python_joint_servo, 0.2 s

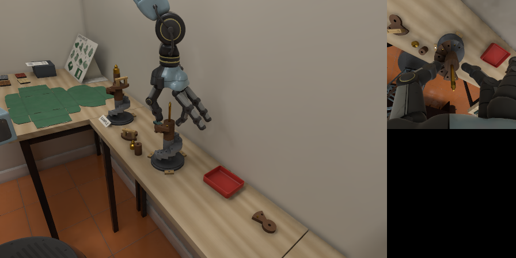R joints 13 28 -25 117 17 38 28, 534 -331 180, 0 -3 -100, 22 -97 3, 47, tips 0 -36 176, 30 125 157, 0 34 178, -30 125 157. Torso joints 524. Camera -22 -760 550, 74 44 -50, 55 -83 9
arm.servo_j([0.233, 0.486, -0.443, 2.034, 0.291, 0.659, 0.486])
arm.gripper.move(0.047)
arm.move_thumb(0.000, -0.036, 0.176)
arm.move_index(0.030, 0.125, 0.157)
arm.move_middle(0.000, 0.034, 0.178)
arm.move_ring(-0.030, 0.125, 0.157)
torso.move(0.524)

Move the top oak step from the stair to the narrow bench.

arm.servo_j([0.244, 0.487, -0.436, 2.038, 0.301, 0.646, 0.474])
arm.gripper.move(0.038)
arm.move_thumb(0.000, -0.032, 0.176)
arm.move_index(0.030, 0.125, 0.156)
arm.move_middle(0.000, 0.028, 0.178)
